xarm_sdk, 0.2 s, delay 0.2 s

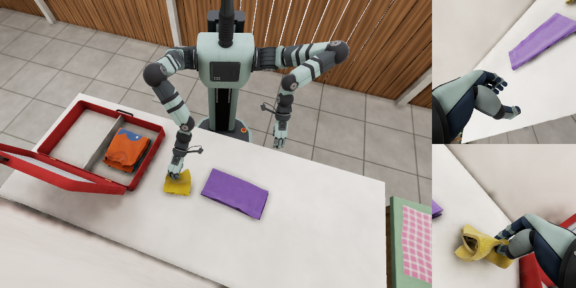R 600 -207 87, 27 -9 -96, 90 -33 28, 3, tips 5 24 104, 18 38 104, 5 42 107, -10 40 103. L 431 242 164, 0 0 -100, -100 0 0, 50, tips 12 -8 104, 18 -71 105, 3 -71 105, -11 -71 102. Base. Camera 968 -15 1082, -48 -2 -87, -3 100 0
right.set_servo_cartesian([599.7, -207.0, 87.5, 163.5, -0.7, 70.3])
right.set_gripper_position(33)
right.move_thumb(4.6, 24.1, 103.9)
right.move_index(18.4, 37.8, 104.0)
right.move_middle(5.0, 41.8, 107.2)
right.move_ring(-10.1, 40.0, 103.2)
left.set_servo_cartesian([431.3, 242.3, 163.9, -179.9, -0.1, -89.9])
left.set_gripper_position(525)
left.move_thumb(12.5, -8.4, 104.2)
left.move_index(18.0, -70.5, 105.2)
left.move_middle(3.1, -71.1, 105.1)
left.move_ring(-10.8, -70.8, 101.9)
base.move(0.0, 0.0, 0.0)

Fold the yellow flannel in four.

right.set_servo_cartesian([591.4, -207.8, 87.6, 163.5, -0.7, 70.3])
right.set_gripper_position(4)
right.move_thumb(14.5, 46.9, 96.4)
right.move_index(16.3, 26.7, 98.7)
right.move_middle(4.2, 32.1, 101.9)
right.move_ring(-9.4, 36.0, 101.3)
left.set_servo_cartesian([431.4, 242.3, 164.0, -179.9, -0.1, -89.9])
left.set_gripper_position(530)
left.move_thumb(12.5, -8.5, 104.2)
left.move_index(17.6, -71.4, 105.3)
left.move_middle(2.9, -71.3, 105.0)
left.move_ring(-10.9, -70.9, 101.9)
